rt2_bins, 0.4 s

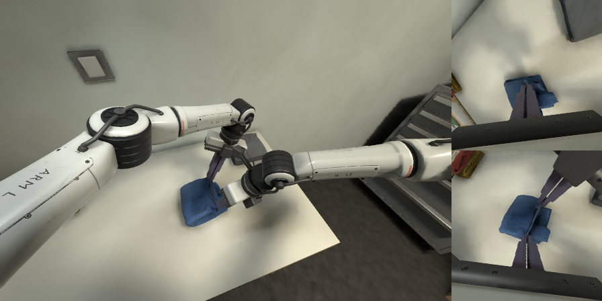R 397 31 76, 11 48 -87, 59 -74 -32, 4. L 505 76 77, -21 37 -91, 9 -91 -39, 3. Base. Head 3 46. Camera 151 4 572, 70 3 -72, 5 -100 0

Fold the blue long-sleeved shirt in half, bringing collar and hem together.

0 129 126 119 131 130 128 242 128 127 119 131 127 128 255 128 128 128 128 128
